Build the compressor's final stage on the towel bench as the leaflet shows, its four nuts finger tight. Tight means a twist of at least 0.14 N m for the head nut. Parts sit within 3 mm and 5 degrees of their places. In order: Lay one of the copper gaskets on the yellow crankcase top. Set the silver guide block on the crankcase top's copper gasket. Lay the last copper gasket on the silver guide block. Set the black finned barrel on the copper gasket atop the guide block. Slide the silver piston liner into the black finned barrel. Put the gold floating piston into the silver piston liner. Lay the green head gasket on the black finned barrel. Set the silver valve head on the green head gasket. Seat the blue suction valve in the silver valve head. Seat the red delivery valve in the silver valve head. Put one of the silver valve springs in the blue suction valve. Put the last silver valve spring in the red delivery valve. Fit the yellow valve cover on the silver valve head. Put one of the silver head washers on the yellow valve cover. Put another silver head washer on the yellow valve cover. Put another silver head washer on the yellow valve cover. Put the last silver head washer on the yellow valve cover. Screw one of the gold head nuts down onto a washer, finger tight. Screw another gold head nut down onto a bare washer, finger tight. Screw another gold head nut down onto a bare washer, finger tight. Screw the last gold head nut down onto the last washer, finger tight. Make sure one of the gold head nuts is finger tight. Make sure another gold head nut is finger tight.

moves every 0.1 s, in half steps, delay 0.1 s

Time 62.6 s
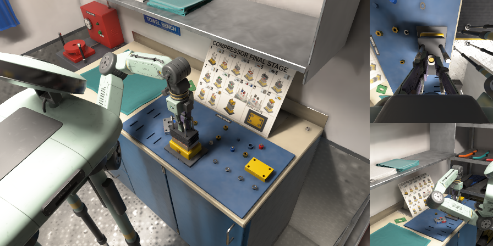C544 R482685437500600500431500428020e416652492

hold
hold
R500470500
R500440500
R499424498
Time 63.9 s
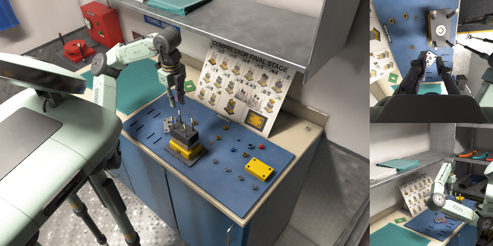C544 R476671458501600499424500435027e402654493

R486560584502514499509e429506493
R490562581502512499500e442514497
R492564582502512499511e455516497
R497562585502512499500e467522502
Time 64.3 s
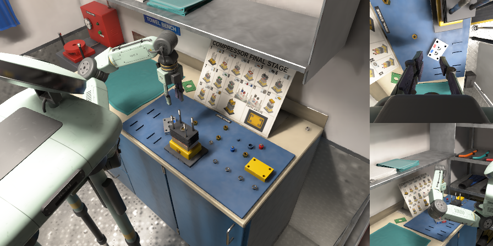C544 R473684477500600499418499443040e389658493

R500556586502512499511e482530508
R505552589502512499500e488514502
R510546591502512499511e496508501
R513538594502512499500e511518509
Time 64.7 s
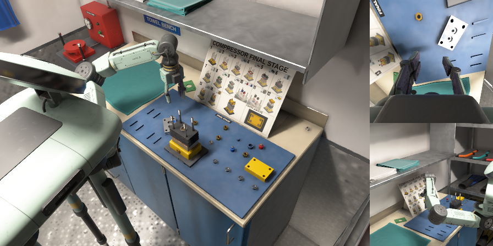C544 R473696496500600499413499451054e387662494

R518532597502512499510e523524514
R522526598502512499500e532524515
R527524599502512499507e542518514
R529522600504512499500e548514512
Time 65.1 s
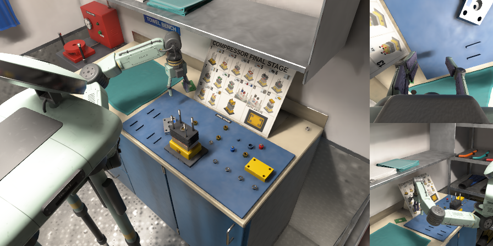C544 R476703518500600498409499459068e394667497

R530520597504512499500e554512511
R532520597502514499500e564512509
R532520590502512499500e567510506
R529518573504510499500
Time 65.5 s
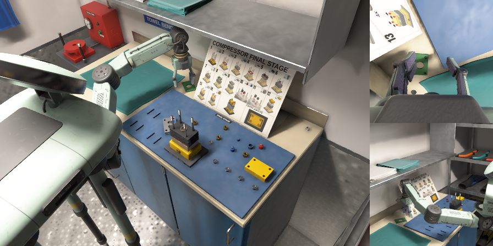C544 R482708539499600498405499468071e407670499

R523514554504508499500
R513508529
hold
hold
